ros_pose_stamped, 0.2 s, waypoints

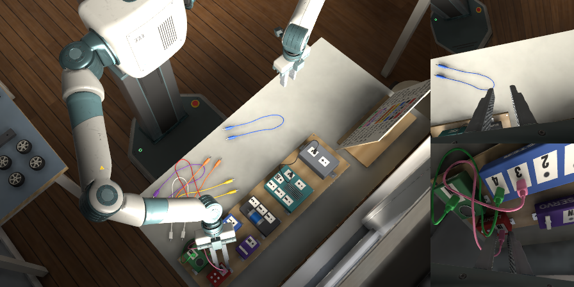R 744 -316 73, 50 -30 -81, 51 86 -1, 22. L 444 307 211, -2 1 -100, 6 100 0, 34. Base. Camera 937 -374 1589, -33 21 -92, 68 73 -7
right_pose: {position: {x: 0.7438, y: -0.3157, z: 0.0728}, orientation: {x: 0.248, y: 0.919, z: -0.084, w: 0.293}}
right_gripper: {position: 0.0217}
left_pose: {position: {x: 0.4442, y: 0.3074, z: 0.2113}, orientation: {x: -0.028, y: -1.000, z: -0.003, w: 0.009}}
left_gripper: {position: 0.0337}
base: {forward: 0.0000, left: 0.0000, turn_left: 0.000}

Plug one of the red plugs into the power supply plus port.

right_pose: {position: {x: 0.7224, y: -0.3094, z: 0.1128}, orientation: {x: 0.248, y: 0.920, z: -0.081, w: 0.293}}
left_pose: {position: {x: 0.4458, y: 0.2650, z: 0.2013}, orientation: {x: -0.150, y: -0.988, z: -0.009, w: 0.042}}
base: {forward: 0.0001, left: -0.0003, turn_left: 0.000}
